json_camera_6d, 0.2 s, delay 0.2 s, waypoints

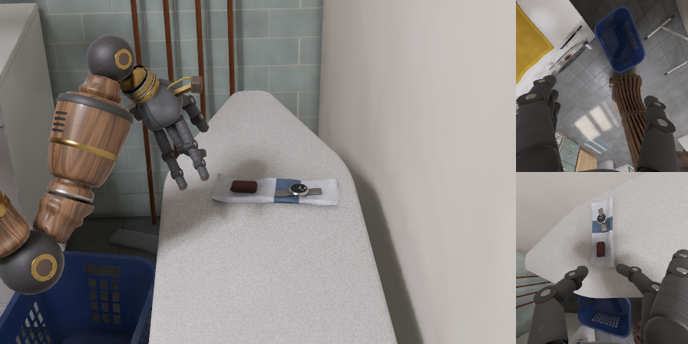R -103 -61 1436, 57 52 64, -2 79 -62, 42, tips 0 -30 145, 23 101 131, 0 29 146, -23 102 129. L -708 -391 1702, 1 84 54, 74 36 -57, 126, tips 0 76 145, 23 -74 147, 0 -74 147, -23 -74 147. Camera 1755, -1 -84 -54
{"right": {"position": [-0.103, -0.061, 1.436], "rotation": [0.822, -0.341, -0.456, -0.018, 0.785, -0.619], "gripper": 0.042, "thumb": [0.000, -0.030, 0.145], "index": [0.023, 0.101, 0.131], "middle": [0.000, 0.029, 0.146], "ring": [-0.023, 0.102, 0.129]}, "left": {"position": [-0.708, -0.391, 1.702], "rotation": [0.674, -0.403, 0.619, 0.738, 0.360, -0.570], "gripper": 0.126, "thumb": [0.000, 0.076, 0.145], "index": [0.023, -0.074, 0.147], "middle": [0.000, -0.074, 0.147], "ring": [-0.023, -0.074, 0.147]}}

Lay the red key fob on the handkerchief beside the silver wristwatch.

{"right": {"position": [-0.103, -0.061, 1.437], "rotation": [0.823, -0.343, -0.452, -0.013, 0.785, -0.619], "gripper": 0.043, "thumb": [0.000, -0.031, 0.145], "index": [0.023, 0.103, 0.129], "middle": [0.000, 0.029, 0.146], "ring": [-0.023, 0.103, 0.129]}, "left": {"position": [-0.709, -0.391, 1.702], "rotation": [0.672, -0.404, 0.620, 0.740, 0.359, -0.569], "gripper": 0.126, "thumb": [0.000, 0.076, 0.145], "index": [0.023, -0.074, 0.147], "middle": [0.000, -0.074, 0.147], "ring": [-0.023, -0.074, 0.147]}}
